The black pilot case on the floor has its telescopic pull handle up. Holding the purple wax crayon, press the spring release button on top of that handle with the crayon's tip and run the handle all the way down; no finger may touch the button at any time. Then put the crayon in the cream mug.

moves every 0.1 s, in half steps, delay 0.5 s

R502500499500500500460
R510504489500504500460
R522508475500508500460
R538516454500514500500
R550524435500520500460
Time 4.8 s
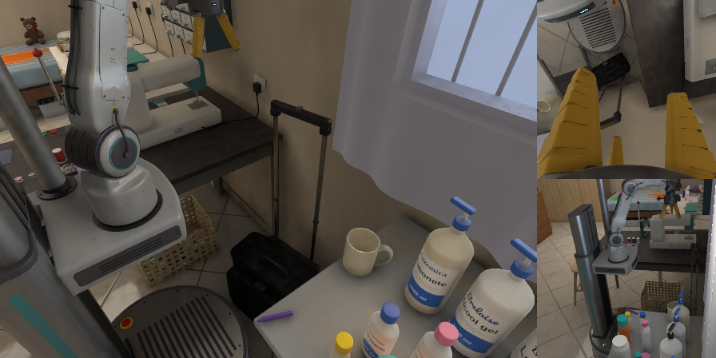C538 R460567473500600500441500581101e432506413

R559532419500526500460
R564538408500530500460
R563544402500534500460
R560546397500536500466
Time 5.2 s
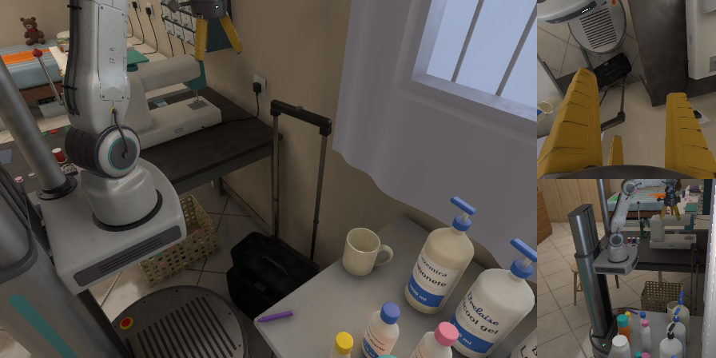C538 R465569468500600500446500584094e432505410

R556546395500536500500
R551548395500536500500
R547552395500536500500
R542554394500536500500
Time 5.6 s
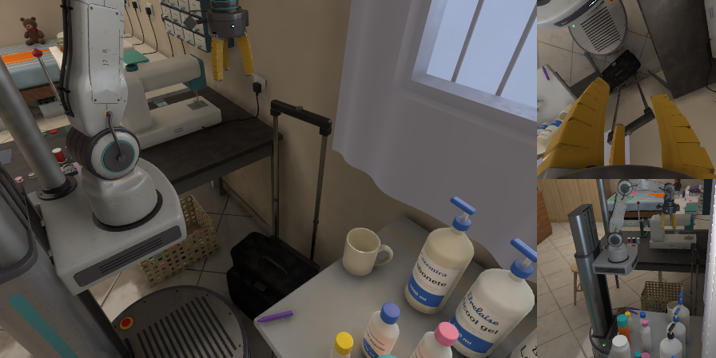C538 R478577449500600500466500594061e434503401

R536554392502536499500
R532556393502538499500
R530560394500538500500
R527562393500536500500
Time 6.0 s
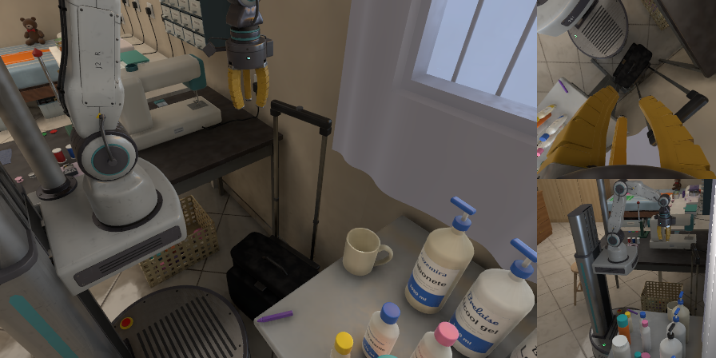C538 R489588426499600500493500600037e436502395

R523564393500536500500
R515566393499536498500
R514568394501536497500
R510570396499534498500
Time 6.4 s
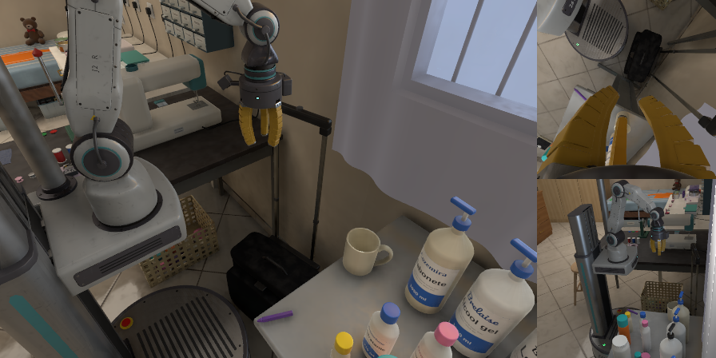C538 R496600403499600500521500598037e442503390

R510576399500532500500
R508580400500530500500
R508582404499528498500
R509584413499526498500
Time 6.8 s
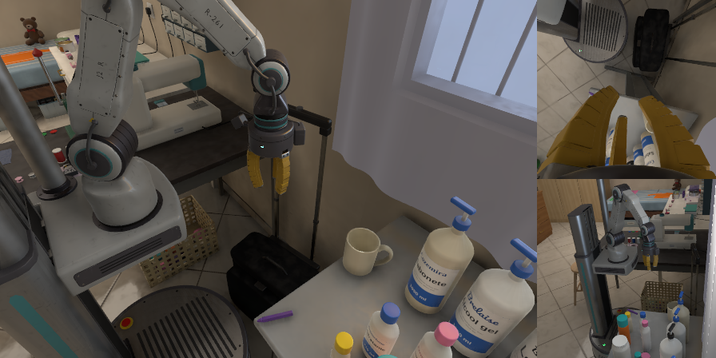C538 R500614380500600500546500589037e453507382

R511582428499520498500
R512574446499514498500
R515560466499508498500
R513544483499504498500
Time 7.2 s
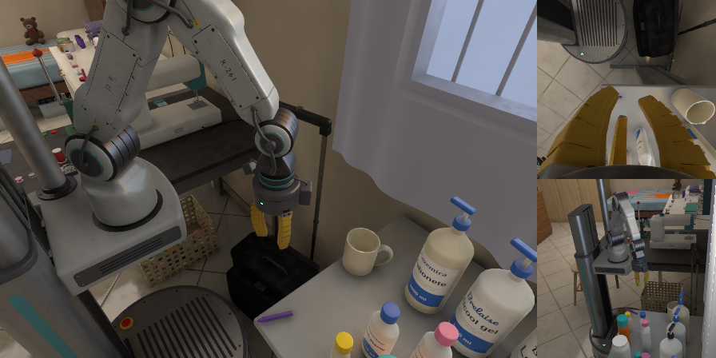C538 R502631358499600500565500576037e465516369

R510526494
R505510497
R500502500
hold
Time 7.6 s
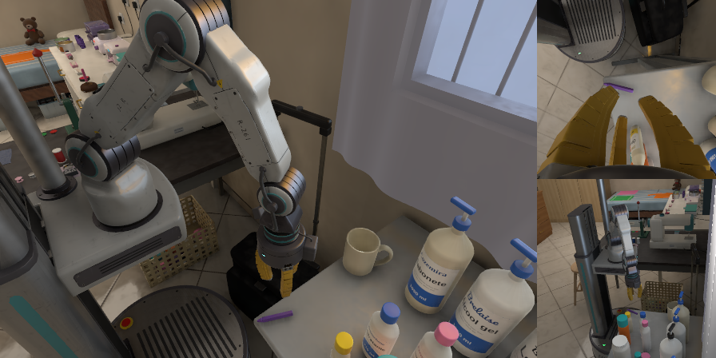C538 R504647346500600500574500568037e475528358

hold
hold
R498514501
R497530499
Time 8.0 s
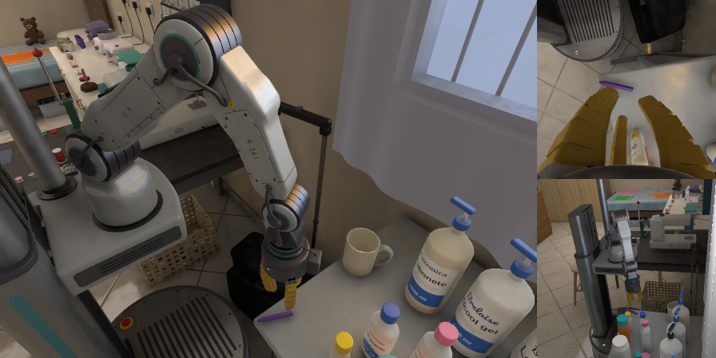C538 R505651344500600500574500567037e477531357

R497548499
R497562499500498500500
R500566500
R500560500
R500544500
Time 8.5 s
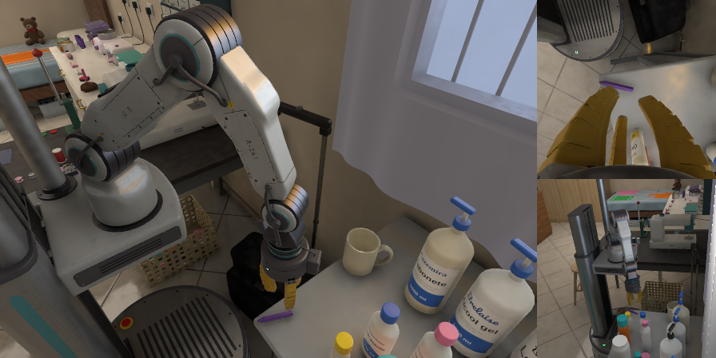C538 R505653345500600500574500567037e479533356

R500530500
R501518502
R501512502
hold
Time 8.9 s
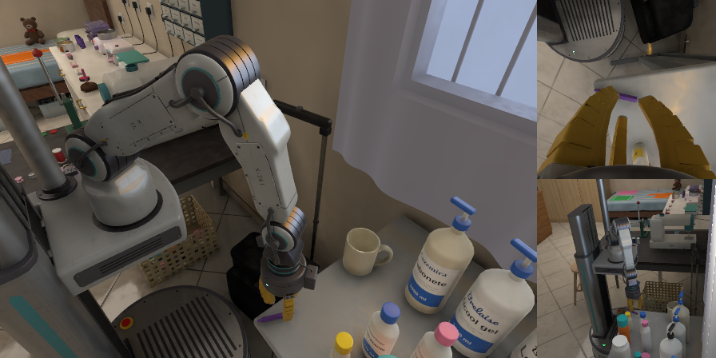C538 R505666344500600500573500568037e485543353

hold
hold
R500504500
R500506500
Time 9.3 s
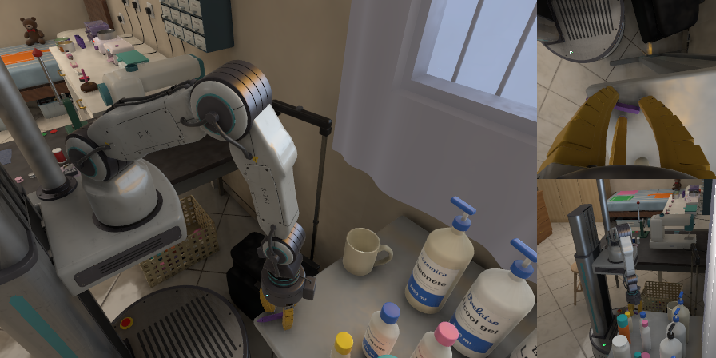C538 R505672344500600500573500568037e487547352

hold
R500500500
hold
hold
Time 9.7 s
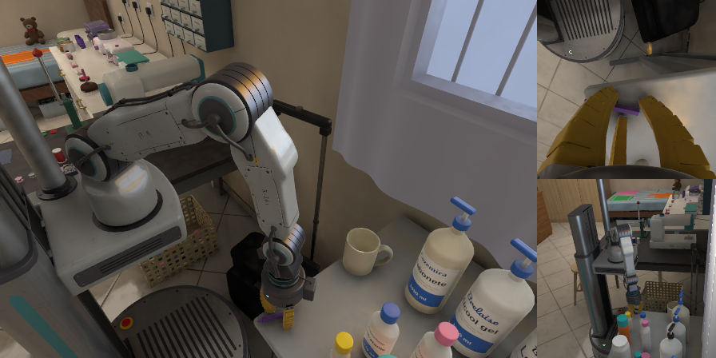C538 R505672344500600500573500568037e487548352

hold
hold
R501504502
R501506502500500500474
